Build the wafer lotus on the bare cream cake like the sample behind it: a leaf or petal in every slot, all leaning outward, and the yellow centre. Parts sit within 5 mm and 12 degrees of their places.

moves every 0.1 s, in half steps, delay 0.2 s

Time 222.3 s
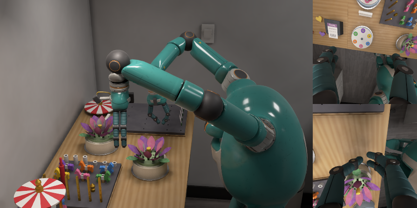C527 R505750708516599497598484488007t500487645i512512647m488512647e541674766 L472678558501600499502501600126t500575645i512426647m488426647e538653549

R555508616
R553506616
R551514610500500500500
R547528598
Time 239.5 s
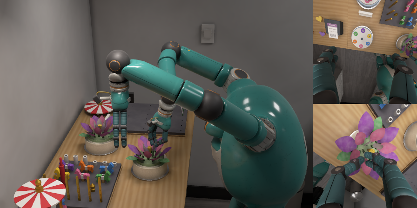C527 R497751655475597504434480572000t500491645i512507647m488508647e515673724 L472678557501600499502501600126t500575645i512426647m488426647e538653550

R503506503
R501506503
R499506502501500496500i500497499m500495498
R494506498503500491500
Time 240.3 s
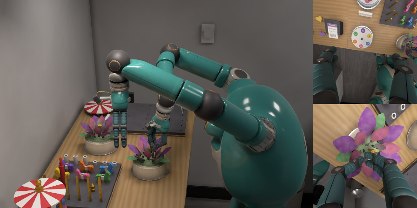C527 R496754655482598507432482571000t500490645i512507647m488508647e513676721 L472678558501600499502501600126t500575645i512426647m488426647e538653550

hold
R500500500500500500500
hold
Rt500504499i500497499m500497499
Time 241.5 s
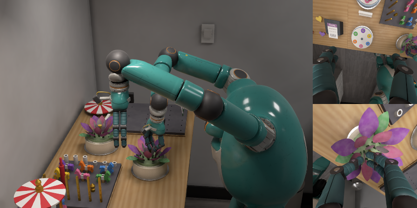C527 R495756654489599511431485571006t500488645i512511647m488511647e512678719 L472678558501600499502501600126t500575645i512426647m488426647e538653550

R500486500
R502474501t500499500
R503462510500506500500t500501500i500501500
R508458526498516499500
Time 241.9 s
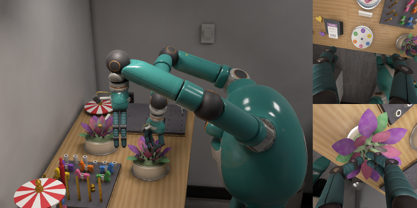C527 R495753654489599511431485571007t500487646i512511647m488512647e513676720 L472678558501600499502501600126t500575645i512426647m488426647e538653550

R517474563494536500500t500501500i500501499
R527496600492556499500e536484599
R533506619492568499500t500499500e550488614
R532504621492570499500e560496614
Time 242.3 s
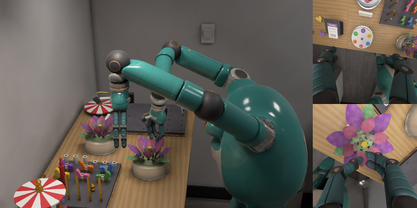C527 R498747668492599509452488587007t500488645i512512647m488512647e518672734 L472678557501600500502500600126t500575645i512426647m488426647e538653549

R532502621492570499500e573502614
R534508622495570496500e580508606
R534508624497572497500e589512598
R532504623497572497500e599514589
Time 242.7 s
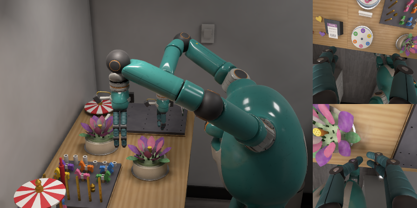C527 R506748695497600506504494600008t500487645i512512646m488512647e534673759 L472678557501600499502501600126t500575645i512426647m488426647e538653549

R532506621498570495500e604518580
R532502621499570496500
R532504621499570496500
R532506623500570494500
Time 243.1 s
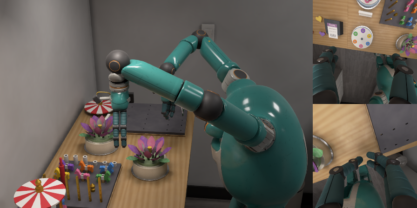C527 R513749722503600503556496583008t500487645i512512646m488512647e557677777 L472678558501600499502501600126t500575645i512426647m488426647e538653549

R534506624503570492500
R534506624504572493500
R532506621504570493500
R531508619504568493500
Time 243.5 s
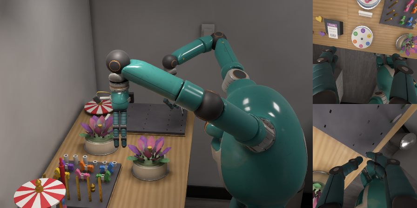C527 R520751750509600500591492541008t500487645i512512646m488512647e580683785 L472678558501600499502501600126t500575645i512426647m488426647e538653549

R530520610506562494500
R525534593506552494500
R514544558504532495500
R505544523503514497500
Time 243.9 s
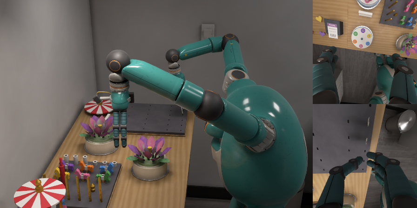C527 R527755774513599498599486495008t500487645i512512646m488512647e592685786 L472678558501600499502501600126t500575645i512426647m488426647e538653549

R501526504
hold
hold
hold
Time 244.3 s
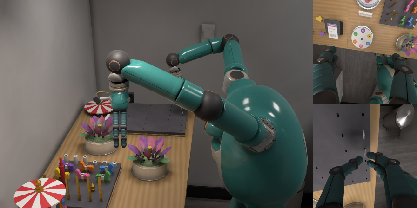C527 R528761777515599498598485488008t500487645i512512646m488512647e591685786 L472678557501600499502501600126t500575645i512426647m488426647e538653549

R500500500
hold
R502510501t500499500i500502500m500502500
R504530499
R506538500t500499500i500501500
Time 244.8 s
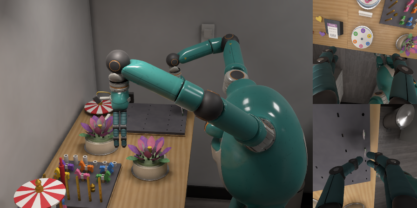C527 R528762777515599498598485488008t500487645i512512646m488512647e591685786 L472678558501600499502501600126t500575645i512426647m488426647e538653549

R504530499499500502500
R503518499
hold
R500502500
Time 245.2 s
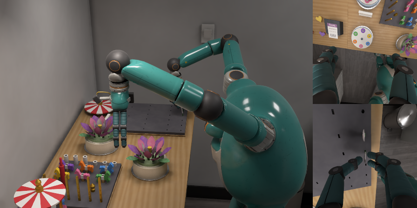C527 R529768777514599498598486488011t500486646i512513646m488514647e590685786 L472678558501600499502501600126t500575645i512426647m488426647e538653549

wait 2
Rt500505500i500495500m500494500
hold
Rt500505500i500495500m500494500
Rt500505500i500495500m500494499
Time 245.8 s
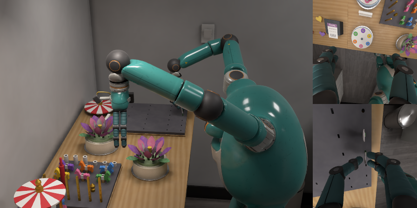C527 R529769777514599498598486489003t500490646i512510647m488509647e590685786 L472678558501600499502501600126t500575645i512426647m488426647e538653549

Rt500500499i500495500m500499499
Rt500503498i500498499m500497498
Rt500505497i500498498m500495498
Rt500506498m500496499
hold
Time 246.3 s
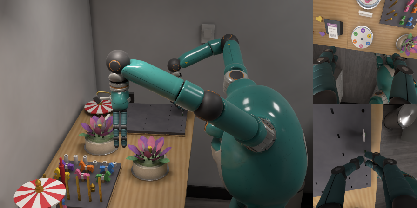C527 R529769777514599498598486488001t500490645i512508647m488508647e590685786 L472678558501600499502501600126t500575645i512426647m488426647e538653549

R500494500i500497499
R500486500
R500482500t500504498
R498480499e506506502
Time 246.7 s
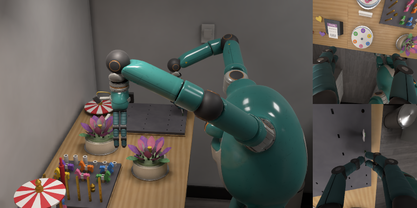C527 R529767777514599498598486488001t500491645i512509647m488508647e591685786 L472678558501600499502501600126t500575645i512426647m488426647e538653549

R500466500e510508501
R498446499
R496438482496482501500
R483434450490450505500
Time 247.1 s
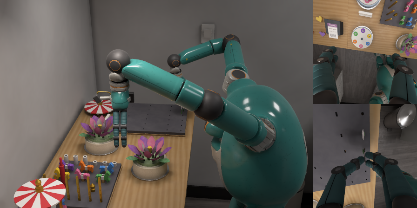C527 R529760777514599498598486488000t500491645i512509647m488508647e593686786 L472679558501600499502501600126t500575645i512426647m488426647e538653550

R476446422485426507500
R470466407484412509500
R469482405484408509500
R469488405485408512500
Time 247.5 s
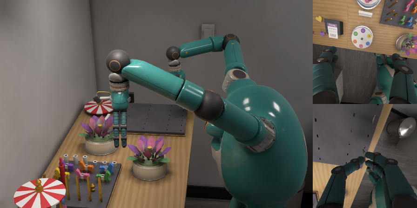C527 R524748761510599495592493539000t500491645i512509647m488508647e589684786 L472678558501600499502501600126t500575645i512426647m488426647e538653550

R470488403485408514500
R472486404487406514500
R471486406487406514500
R469488405488408515500e437478480
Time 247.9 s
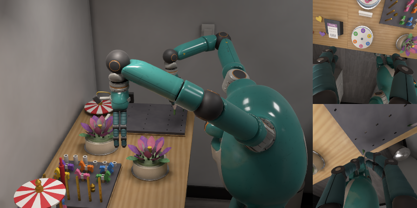C527 R517745740506599491543506590000t500491645i512509647m488508647e577681784 L472678558501600499502501600126t500575645i512426647m488426647e538653550

R471488406490408518500e436476476
R471486406492406518500e435478474
R471486406494408519500e431480468
R469488407494408519500e431480461
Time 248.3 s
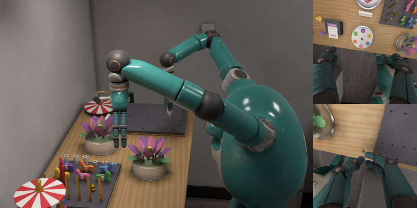C527 R511742718501599487471513595000t500491645i512509647m488508647e562676779 L472678558501600499502501600126t500575645i512426647m488426647e538653550

R469488405495408521500e433486460
R469488405495408521500e432492458
R469486405497408522500e432492451
R469488407499408523500e433496448
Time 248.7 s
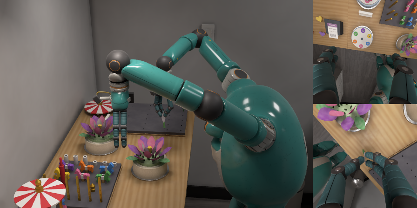C527 R504739697496598482415506552000t500491645i512509647m488508647e546673770 L472678558501600499502501600126t500575645i512426647m488426647e538653550

R469488407500408525500e435500442
R469488405502408526500e440498439
R475510419502422524500e445508443
R480546442500444517500e457522460
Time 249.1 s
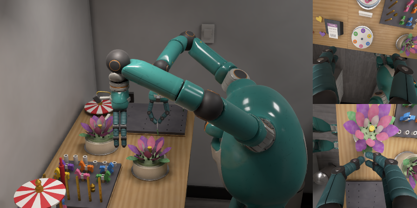C527 R497736676492597479402488484000t500491645i512509647m488508647e532672756 L472678558501600499502501600126t500575645i512426647m488426647e538653550

R484564467501468509500
R486554485t500504499i500496498
R491538495499498502500
hold
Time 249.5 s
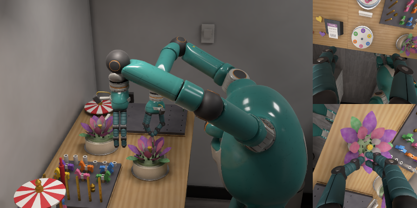C527 R493747666490597477412480458000t500491645i512509647m488508647e524677749 L472678558501600499502501600126t500575645i512426647m488426647e538653550

R500502500
hold
hold
R504504495
R508506490502502501500
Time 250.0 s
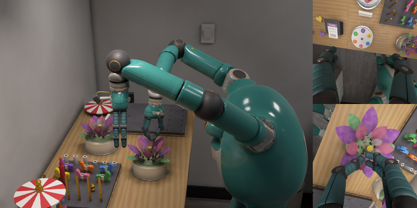C527 R493749666489597477412480457000t500491646i512508646m488508647e523679749 L472678558501600499502501600126t500575645i512426647m488426647e538653550

R510508489504502501500
R510508489
R506508494502500501500
R499508502
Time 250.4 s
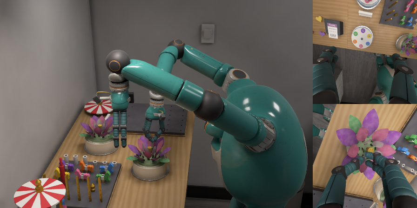C527 R495751664488597478411480458000t500491646i512508646m488508647e522679747 L472678557501600499502501600126t500575645i512426647m488426647e538653550

R496506505
R497506503
R499504502
R499504502504500501500
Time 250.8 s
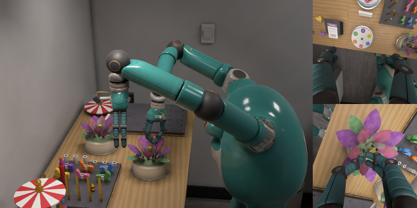C527 R495752664488597479412480458000t500491646i512508646m488508647e521679747 L472678558501600499502501600126t500575645i512426647m488426647e538653550

R499506496510500501500
R501506485516500501500
R502508482520500503500
R501510484520500503500
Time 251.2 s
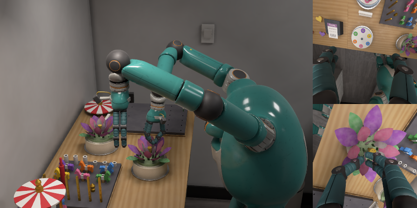C527 R495754664488598484412482457000t500491646i512508646m488508647e519678742 L472678558501600499502501600126t500575645i512426647m488426647e538653550

R501508492512500502500
R501502498504500501500
hold
R500502500
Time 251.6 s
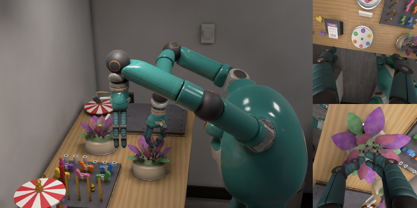C527 R495755661486599495412485455000t500491646i512508646m488508647e516677735 L472678557501600499502501600126t500575645i512426647m488426647e538653550

hold
hold
hold
Ri500497499m500496498
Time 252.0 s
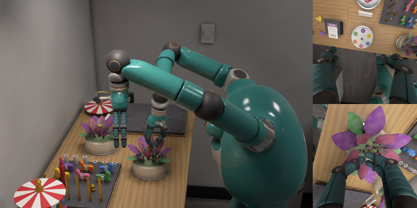C527 R495755661486599495412485455000t500491646i512508646m488508647e516677735 L472678558501600499502501600126t500575645i512426647m488426647e538653550

Rt500502499i500499500m500498499
Rt500499500i500501500m500501500
Rt500498500i500502500m500502500
Rt500497500i500503500m500503500
hold
Ri500501500m500502500
Rm500502500
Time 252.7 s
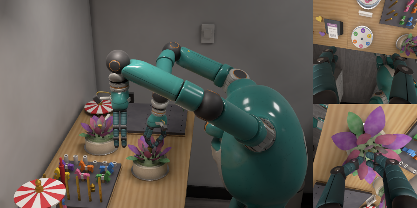C527 R495756661486599495412485455006t500488646i512511646m488511647e516677735 L472678558501600499502501600126t500575645i512426647m488426647e538653550

Rm500501500
R500492500
R502478501
R504466508500506500500i500501500m500500499
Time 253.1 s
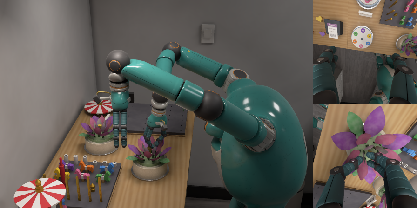C527 R495755661486599495412485455007t500487646i512511646m488512647e516677735 L472678558501600499502501600126t500575645i512426647m488426647e538653550

R507458517498514499500e519472517
R514466545496536494500e530474542
R523486582492568491500e543488572
R527502606491588490500e557498592
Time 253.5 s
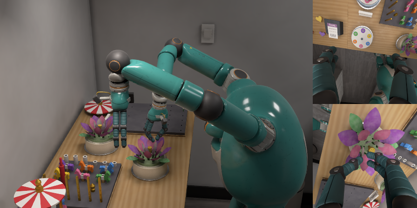C527 R497747666487599495406486468008t500487646i512512646m488512646e521672740 L472678557501600499502501600126t500575645i512426647m488426647e538653549

R531504614491594490500e569500594
R533508615491596489500e577504590
R531506614494596487500
R529504612496596488500
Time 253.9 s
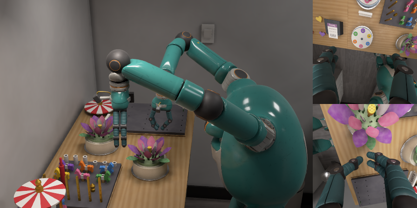C527 R503748691492600495407495537008t500487646i512512646m488512646e536672761 L472678558501600499502501600126t500575645i512426647m488426647e538653550

R531506614498596489500
R531504614499596489500
R531504612499596489500
R531506614501596490500
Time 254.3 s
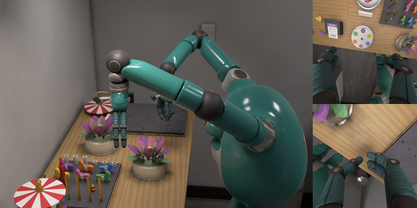C527 R510749716498600496457503590008t500487646i512512646m488512646e556676777 L472678558501600499502501600126t500575645i512426647m488426647e538653550

R531506614504594489500
R529506613506596489500
R529504613506596489500
R529504613508594490500
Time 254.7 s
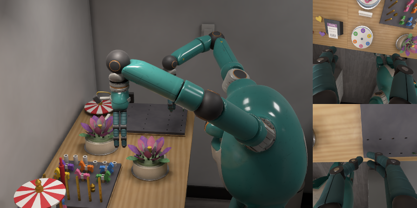C527 R517750742503600496530503595008t500487646i512512646m488512646e577681784 L472678558501600499502501600126t500575645i512426647m488426647e538653550

R529504613510594489500
R529506613510594489500e549516504
R531506614512594489500e539518503
R529514607514590490500
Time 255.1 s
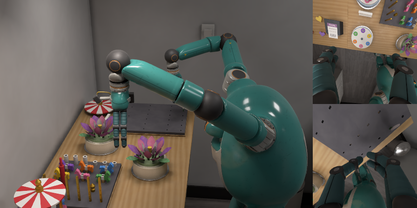C527 R523751768509599496586494551008t500487646i512512646m488512646e590685786 L472678558501600499502501600126t500575645i512426647m488426647e538653550

R525528600513582492500
R520540572511560493500
R509544535506530496500
R501534509503508499500
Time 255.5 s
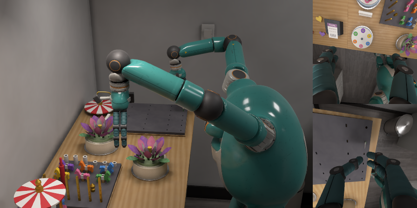C527 R529757789514599497599486492008t500487646i512512646m488512646e594686786 L472678558501600499502501600126t500575645i512426647m488426647e538653549

hold
hold
R500500500
Rt500499499i500501500
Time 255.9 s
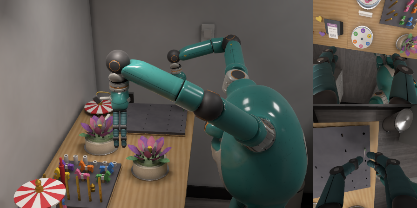C527 R529761790515599497598485488008t500487646i512512646m488512646e593686786 L472678557501600499502501600126t500575645i512426647m488426647e538653549

R502512501t500498499m500501500
R504530499t500498500
R504536499502500501500i500501500
R504530499
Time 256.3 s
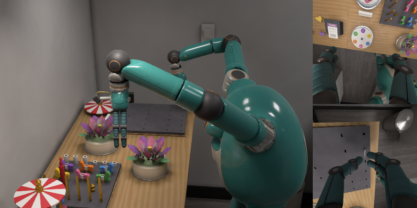C527 R530764790515599498598485489010t500486645i512513646m488513646e593686786 L472678558501600499502501600126t500575645i512426647m488426647e538653549

R502518501
hold
R500500500
hold
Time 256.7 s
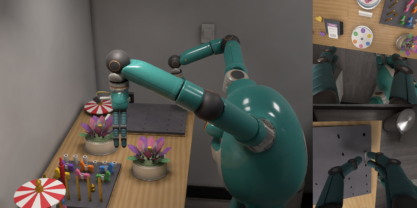C527 R530769790515599498598485489011t500485645i512514646m488513646e592686786 L472678558501600499502501600126t500575645i512426647m488426647e538653549

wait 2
Rt500505500i500495500m500496500
hold
Rt500505500i500495500m500496500
Rt500505500i500495500m500495500
Rt500505500i500495500
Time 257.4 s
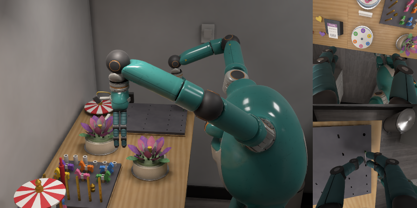C527 R530769790514599498598485489003t500489646i512509647m488510646e592686786 L472678558501600499502501600126t500575645i512426647m488426647e538653549

Rt500502499i500499499m500499499
Rt500505497i500497498m500497498
hold
Rt500505498i500495499m500496499
R500498500
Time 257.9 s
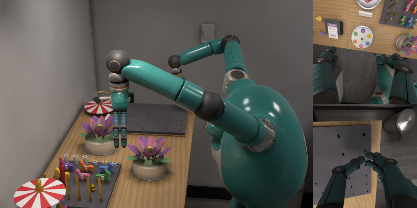C527 R530769790514599498598485488001t500491646i512508647m488509646e592686786 L472678558501600499502501600126t500575645i512426647m488426647e538653549

R500490500
R500484500
R500480500
R500472500
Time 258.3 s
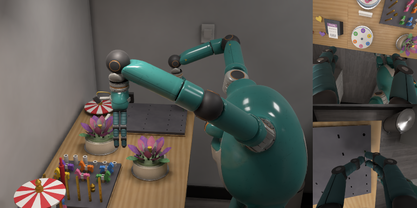C527 R530767790514599498598486488000t500491646i512508647m488508647e593686786 L472678558501600499502501600126t500575645i512426647m488426647e538653549

R500454500
R498434495e515506501
R491414482500506500500e508506501
R486406461500512500500
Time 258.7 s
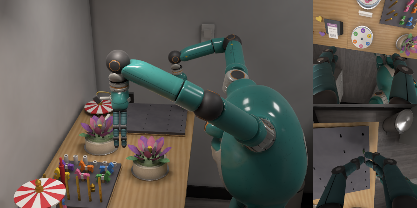C527 R530759790514599498598486489000t500491646i512507647m488509647e595686786 L472678558501600499502501600126t500575645i512426647m488426647e538653550

R474428428500522500500
R462450400500530500500
R458472388499534497500
R455484385499534497500
